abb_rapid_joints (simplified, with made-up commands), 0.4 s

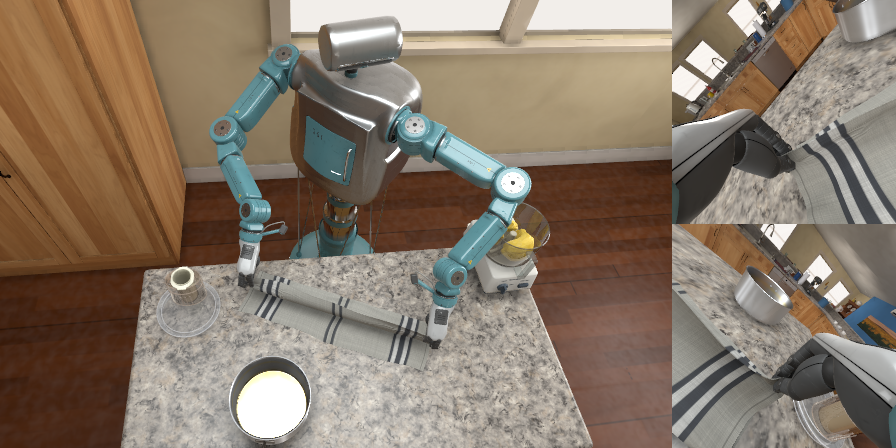R joints 72 5 -87 70 33 -52 55, 577 76 79, 15 7 -99, 89 42 16, 0, tips 14 44 124, 21 51 126, 3 51 125. L joints 75 96 -98 103 47 -39 65, 388 583 78, 2 1 -100, -85 -53 -2, 0, tips 13 -42 124, 21 -47 125, 4 -49 126. Torso joints 414. Camera 975 607 1289, -49 -31 -81, -61 79 7
T_ROB_R: MoveAbsJ [72.1,4.6,-86.6,70.0,33.1,-52.1,55.2], v10, fine, tool0;
T_ROB_R: g_MoveTo 0.0;
T_ROB_R: Set_thumb [13.6,44.5,123.8];
T_ROB_R: Set_index [21.4,50.6,125.7];
T_ROB_R: Set_middle [2.9,50.7,125.4];
T_ROB_L: MoveAbsJ [75.0,95.8,-98.5,102.8,46.7,-39.1,65.2], v10, fine, tool0;
T_ROB_L: g_MoveTo 0.0;
T_ROB_L: Set_thumb [12.9,-41.7,124.3];
T_ROB_L: Set_index [21.4,-47.4,124.7];
T_ROB_L: Set_middle [3.8,-48.9,126.4];
Set_torso [414.2];

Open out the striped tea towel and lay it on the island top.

T_ROB_R: MoveAbsJ [69.4,-1.9,-87.0,54.5,33.9,-44.4,50.7], v200, fine, tool0;
T_ROB_R: Set_thumb [19.8,79.0,104.2];
T_ROB_R: Set_index [18.4,25.3,112.2];
T_ROB_R: Set_middle [5.2,37.9,118.2];
T_ROB_L: MoveAbsJ [71.8,89.0,-100.4,92.3,50.1,-31.5,61.1], v150, fine, tool0;
T_ROB_L: g_MoveTo 0.5;
T_ROB_L: Set_thumb [19.9,-78.6,103.8];
T_ROB_L: Set_index [17.8,-24.3,111.7];
T_ROB_L: Set_middle [4.8,-35.0,117.8];
